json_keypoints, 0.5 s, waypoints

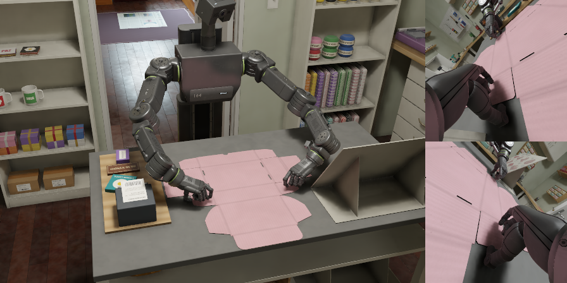R 671 -177 4, 6 20 -98, 29 93 21, 31, tips 12 9 91, 13 69 91, 5 36 62, -8 34 55, -18 33 50. L 668 169 4, 6 -20 -98, -31 93 -21, 31, tips 12 -9 91, 13 -69 91, 5 -37 62, -8 -34 56, -18 -33 50. Base. Camera 1837 -439 975, -83 22 -52, 24 97 1
{"right": {"points": [664.6, -200.8, 121.7, 663.8, -200.8, -1.0, 678.8, -153.0, 9.6], "thumb": [12.0, 9.1, 91.0], "index": [12.7, 69.2, 91.3], "middle": [5.2, 36.4, 62.2], "ring": [-8.4, 33.8, 55.4], "little": [-18.3, 32.7, 50.1]}, "left": {"points": [660.8, 192.8, 121.7, 660.5, 192.8, -1.0, 676.4, 145.2, 9.7], "thumb": [12.3, -9.0, 91.0], "index": [12.7, -69.2, 91.3], "middle": [5.1, -36.6, 62.2], "ring": [-8.0, -33.7, 55.5], "little": [-17.9, -32.8, 50.1]}, "base": [0.0, 0.0, 0.000]}

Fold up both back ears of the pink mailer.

{"right": {"points": [664.3, -190.8, 121.8, 663.5, -190.4, -0.9, 678.4, -143.1, 9.7], "thumb": [13.7, 9.4, 90.3], "index": [12.7, 69.0, 90.8], "middle": [5.2, 36.5, 61.6], "ring": [-8.5, 33.8, 55.5], "little": [-18.2, 32.8, 50.1]}, "left": {"points": [660.6, 182.5, 121.6, 660.3, 182.3, -1.0, 676.1, 135.1, 9.6], "thumb": [12.2, -8.9, 91.2], "index": [12.7, -69.0, 90.9], "middle": [5.6, -36.7, 61.7], "ring": [-8.0, -33.7, 55.6], "little": [-17.7, -32.8, 50.4]}, "base": [-0.1, 0.0, 0.000]}
